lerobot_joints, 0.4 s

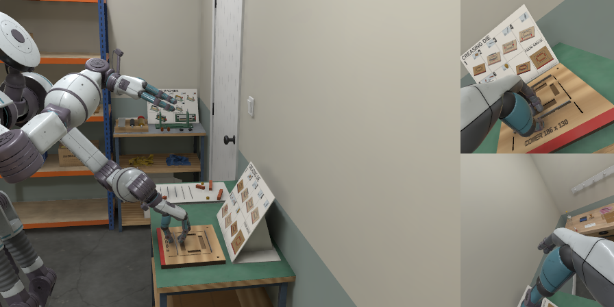R joints 104 54 -60 129 -147 102 -36, 702 -213 1435, 83 35 -43, 39 -92 2, 119, tips 21 -14 152, 30 130 154, 6 130 155. L joints 58 6 -58 90 0 -95 69, 722 -118 863, 5 2 -100, -96 -26 -5, 15, tips 21 -39 154, 33 -74 154, 9 -74 154. Torso joints 521. Base. Camera 956 -1736 1729, -2 95 -30, 100 3 3
{"right_j1.pos": 104.3, "right_j2.pos": 53.6, "right_j3.pos": -60.4, "right_j4.pos": 129.4, "right_j5.pos": -146.8, "right_j6.pos": 102.2, "right_j7.pos": -36.4, "right_grip.pos": 100, "right_thumb_x.pos": 21.3, "right_thumb_y.pos": -13.6, "right_thumb_z.pos": 151.9, "right_index_x.pos": 29.9, "right_index_y.pos": 129.6, "right_index_z.pos": 153.6, "right_middle_x.pos": 5.8, "right_middle_y.pos": 130.2, "right_middle_z.pos": 154.5, "left_j1.pos": 57.6, "left_j2.pos": 6.5, "left_j3.pos": -57.7, "left_j4.pos": 90.5, "left_j5.pos": -0.4, "left_j6.pos": -94.5, "left_j7.pos": 68.8, "left_grip.pos": 13, "left_thumb_x.pos": 21.4, "left_thumb_y.pos": -38.5, "left_thumb_z.pos": 153.6, "left_index_x.pos": 33.5, "left_index_y.pos": -74.1, "left_index_z.pos": 154.5, "left_middle_x.pos": 9.0, "left_middle_y.pos": -74.3, "left_middle_z.pos": 154.4, "t1.pos": 520.8, "forward.pos": 0.0, "left.pos": 0.0, "turn_left.pos": 0.0}

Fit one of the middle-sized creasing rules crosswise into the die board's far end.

{"right_j1.pos": 104.2, "right_j2.pos": 53.5, "right_j3.pos": -60.5, "right_j4.pos": 129.4, "right_j5.pos": -146.9, "right_j6.pos": 102.2, "right_j7.pos": -36.4, "right_grip.pos": 100, "right_thumb_x.pos": 21.2, "right_thumb_y.pos": -13.5, "right_thumb_z.pos": 151.9, "right_index_x.pos": 30.0, "right_index_y.pos": 129.5, "right_index_z.pos": 153.6, "right_middle_x.pos": 5.7, "right_middle_y.pos": 130.2, "right_middle_z.pos": 154.5, "left_j1.pos": 57.9, "left_j2.pos": 9.9, "left_j3.pos": -56.2, "left_j4.pos": 96.1, "left_j5.pos": 2.0, "left_j6.pos": -97.4, "left_j7.pos": 67.3, "left_grip.pos": 11, "left_thumb_x.pos": 21.5, "left_thumb_y.pos": -41.3, "left_thumb_z.pos": 153.6, "left_index_x.pos": 34.0, "left_index_y.pos": -74.2, "left_index_z.pos": 154.6, "left_middle_x.pos": 9.1, "left_middle_y.pos": -74.4, "left_middle_z.pos": 154.4, "t1.pos": 521.4, "forward.pos": 0.0, "left.pos": 0.0, "turn_left.pos": 0.0}
